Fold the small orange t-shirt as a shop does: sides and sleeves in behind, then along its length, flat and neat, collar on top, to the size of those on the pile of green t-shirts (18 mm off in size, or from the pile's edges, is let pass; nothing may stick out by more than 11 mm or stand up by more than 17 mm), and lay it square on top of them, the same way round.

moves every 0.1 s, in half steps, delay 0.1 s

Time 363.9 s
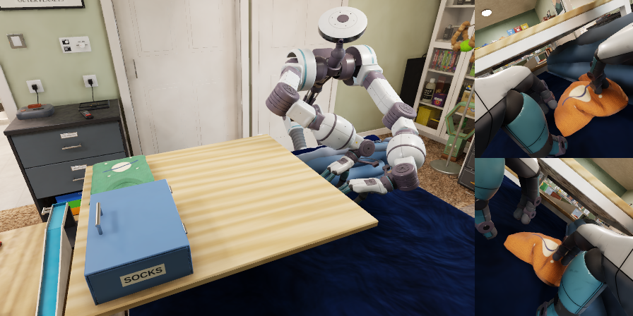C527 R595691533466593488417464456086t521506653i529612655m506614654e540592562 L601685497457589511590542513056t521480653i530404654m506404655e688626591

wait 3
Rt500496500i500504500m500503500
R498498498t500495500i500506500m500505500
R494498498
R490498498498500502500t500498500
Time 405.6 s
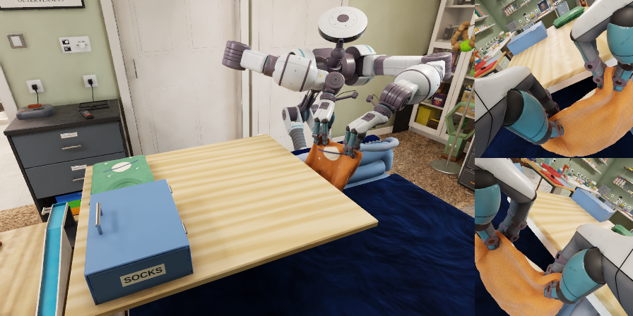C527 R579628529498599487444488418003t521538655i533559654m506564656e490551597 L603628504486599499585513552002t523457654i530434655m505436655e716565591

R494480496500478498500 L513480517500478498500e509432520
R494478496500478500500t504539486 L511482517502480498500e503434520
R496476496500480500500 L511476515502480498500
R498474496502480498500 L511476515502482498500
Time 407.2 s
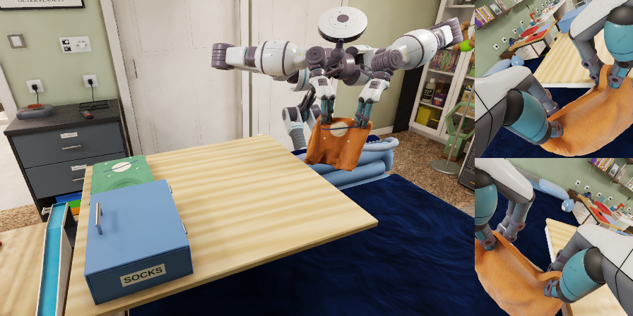C527 R580602525506599491493491401003t521540655i531563655m507564656e476553614 L612602516490599495547509588002t522457654i530434655m506436655e725535605

R506462498500486500500 L511460515502486498500e514502507
R506464498500486498500 L511462517502486498500e516512503
R506464498502486500500 L511464515502486500500e516512503
R506464498502486500500 L511466515502486500500e510498506
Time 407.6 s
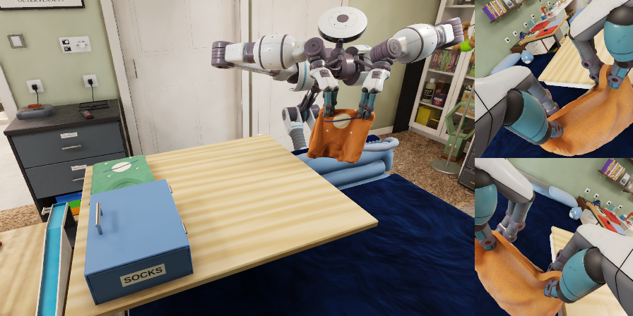C527 R581594525507599492503491400003t522540655i531563655m507564656e476552615 L615594519491599494538509592002t522457654i531434655m506436655e728535607

R508464498500486500500 L509464514502486500500
R508464500500486500500 L509464516500486498500e506490508
R510466500502488500500 L509464516500488498500e508504502
R510466498502488500500 L513466515502488500500e508500504
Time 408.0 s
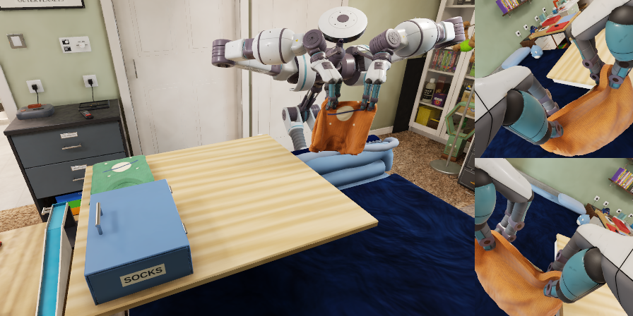C527 R583586525508599493513492401003t522540655i531563655m507564656e476550615 L617586522491599494528509596002t522457654i531434655m506436655e730534608

R512466499502486500500 L513466515502488500500e508500504
R512464503500486500500 L513464517502488498500e506506500
R512464503500488500500 L511464517502488498500e504500502
R512464503502488500500 L511464517502488500500e504486510
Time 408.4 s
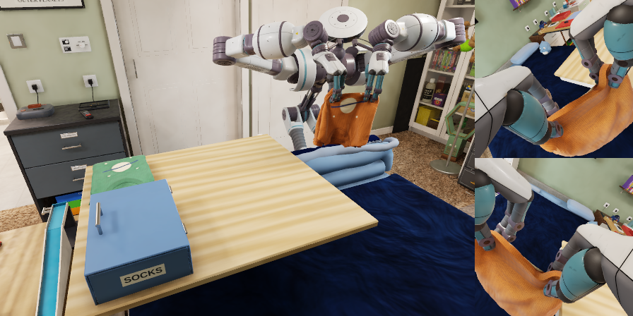C527 R586579525509599495523493403003t522540655i531563655m507564656e478547615 L619579526492599494519508598002t522457654i531434655m506435655e732535609

R512464501502488500500 L513464517502488500500e504494506
R514464501500488500500 L513464517502488500500e506506500
R514466503500488500500 L513466517502488498500e504500502
R514468503502490500500 L513468517500488498500e502486508
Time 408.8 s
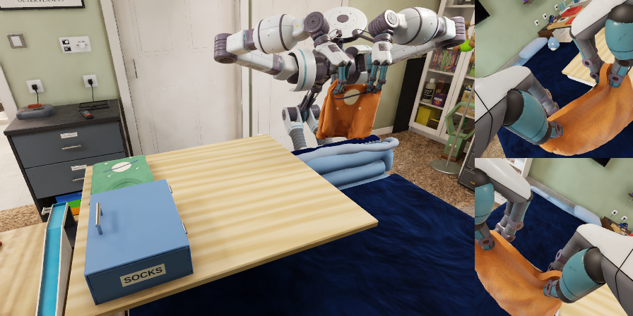C527 R588571525509600496531494405003t522540655i531563655m507564656e479544614 L622572529492599494511507599002t522457654i531434655m506435655e733534609

R512470503502490500500 L511468517500490498500
R512468503500490500500e510490490 L511468515502492500500e502496504
R512472503500492500500e510494492 L511472513502492500500e502514492
R512476503502492500500 L512476511502492500500
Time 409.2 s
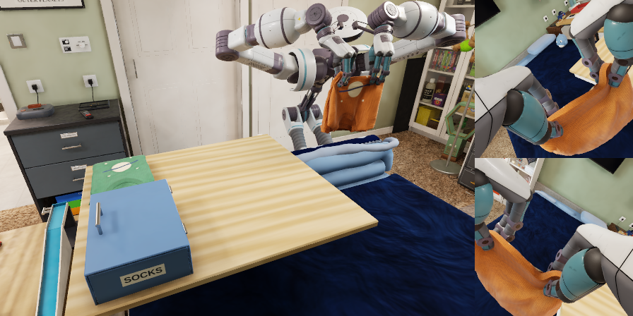C527 R591564526509600498538494408003t522540655i531563655m507564656e482541612 L625565533493600494503506600002t522457654i531434655m506435655e733532611

R510478500502494500500 L510478508502494500500
R508480502500494500500 L508478510500494500500
R506484504 L508482510
R504488502500496500500 L506486506500496498500
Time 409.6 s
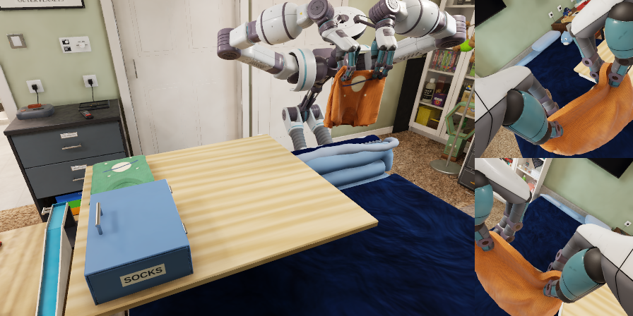C527 R594560527510600499542495410003t522540655i531563655m507564656e483539611 L627560535492600494498506600002t521457654i531434655m506435655e734532611

R504492500 L504492502
R502496498 L502496502502498500500
hold
L502498500
